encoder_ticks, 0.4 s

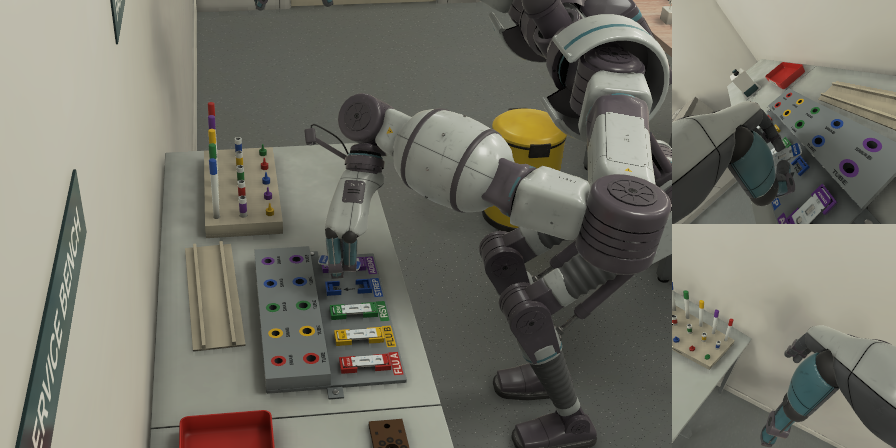R joints 143 52 -73 121 80 -97 66, 659 -160 283, 0 0 -100, 100 0 0, 119, tips 21 -14 152, 30 130 154, 6 130 155. L joints 129 77 -88 123 57 -111 115, 630 490 59, 3 3 -100, -24 -97 -4, 7, tips 24 -37 133, 27 -74 136, 9 -55 83. Torso joints 283. Camera 792 1739 1014, -10 -82 -57, -99 11 1
3675,2642,1213,3421,2956,948,2800,119,21,-14,152,30,130,154,6,130,155,3512,2922,1045,3445,2698,783,3351,7,24,-37,133,27,-74,136,9,-55,83,283

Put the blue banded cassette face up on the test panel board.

3674,2642,1212,3421,2956,949,2800,119,21,-14,152,30,130,154,6,130,155,3619,2885,876,3420,2779,738,3562,0,24,-40,132,28,-71,134,9,-55,83,283
